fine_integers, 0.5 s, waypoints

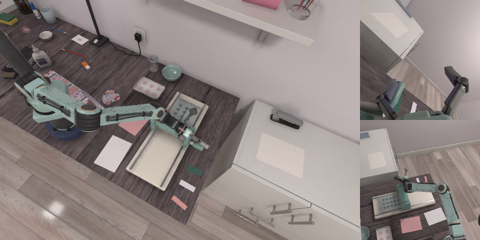R 542 -332 161, 66 -70 -27, -15 -48 87, 92. Camera 313 -538 822, 22 45 -87, 95 -30 8
54179,-33171,16092,19077,2942,8292,9200

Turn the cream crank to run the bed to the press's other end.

52402,-36490,8685,20603,4784,12096,9200
